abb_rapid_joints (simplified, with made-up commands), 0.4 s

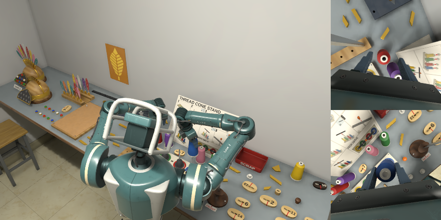R joints 118 30 -103 114 -82 97 133, 411 -137 244, 20 -29 -94, -80 -61 1, 47. L joints 105 14 -120 66 -85 69 80, 629 132 144, 30 16 -94, 48 -88 0, 68. Torso joints 409. Base. Camera -644 -302 1204, 78 23 -58, 27 -96 -2
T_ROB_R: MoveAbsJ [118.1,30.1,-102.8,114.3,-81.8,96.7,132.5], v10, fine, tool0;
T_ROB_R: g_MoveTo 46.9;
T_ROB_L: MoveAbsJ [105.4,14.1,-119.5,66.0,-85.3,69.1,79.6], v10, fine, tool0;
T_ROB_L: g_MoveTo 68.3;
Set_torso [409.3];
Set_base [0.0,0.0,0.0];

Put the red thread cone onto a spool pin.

T_ROB_R: MoveAbsJ [117.1,29.7,-103.2,114.7,-82.8,95.7,133.6], v20, fine, tool0;
T_ROB_R: g_MoveTo 37.0;
T_ROB_L: MoveAbsJ [105.0,14.1,-119.8,66.3,-85.8,68.6,80.0], v10, fine, tool0;
Set_base [0.0,-0.1,0.0];
